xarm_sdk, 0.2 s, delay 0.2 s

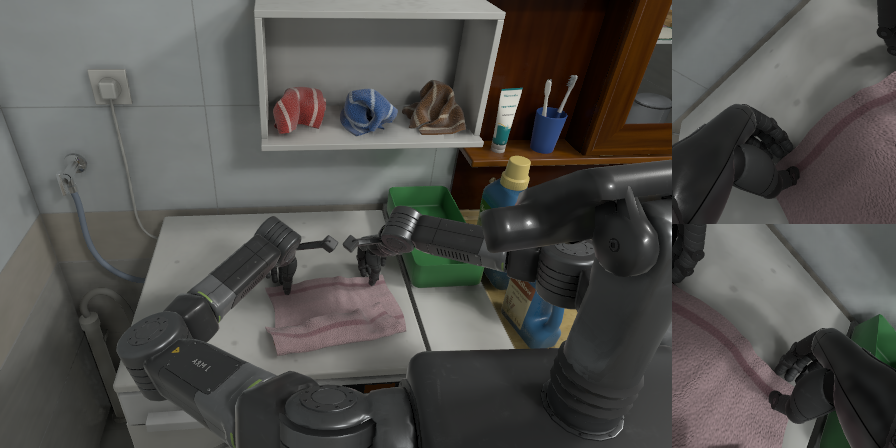R 619 98 21, -3 0 -100, 96 28 -3, 19, tips 15 30 124, 21 64 125, 4 64 125, -12 65 122, -28 67 109. L 598 286 19, -3 0 -100, -100 -4 3, 20, tips 15 -30 124, 21 -64 125, 4 -65 125, -12 -65 122, -27 -67 110. Base. Camera -252 249 786, 81 -7 -58, -6 -100 3
right.set_servo_cartesian([619.5, 98.3, 21.2, -178.4, -0.2, 106.1])
right.set_gripper_position(173)
right.move_thumb(14.9, 29.6, 124.1)
right.move_index(21.2, 64.1, 125.5)
right.move_middle(3.9, 64.0, 124.9)
right.move_ring(-12.3, 65.1, 121.6)
right.move_little(-28.0, 67.3, 109.4)
left.set_servo_cartesian([598.5, 285.6, 18.8, 178.2, -0.2, -87.8])
left.set_gripper_position(174)
left.move_thumb(15.2, -29.7, 124.5)
left.move_index(21.0, -64.0, 125.1)
left.move_middle(4.1, -64.5, 125.2)
left.move_ring(-12.3, -65.0, 121.5)
left.move_little(-27.3, -67.1, 109.6)
base.move(0.0, 0.0, 0.0)

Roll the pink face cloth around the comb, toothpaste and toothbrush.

right.set_servo_cartesian([621.0, 98.6, 15.3, -178.0, -0.2, 105.8])
right.set_gripper_position(169)
right.move_thumb(15.1, 29.7, 124.1)
right.move_index(21.1, 63.9, 125.5)
right.move_middle(4.0, 64.1, 124.8)
right.move_ring(-12.3, 65.2, 121.6)
right.move_little(-27.9, 67.4, 109.3)
left.set_servo_cartesian([596.8, 286.0, 12.1, 177.7, 0.2, -87.5])
left.set_gripper_position(182)
left.move_thumb(15.4, -29.7, 124.5)
left.move_index(21.0, -64.2, 125.1)
left.move_middle(4.1, -64.6, 125.1)
left.move_ring(-12.4, -64.9, 121.6)
left.move_little(-27.3, -67.0, 109.6)
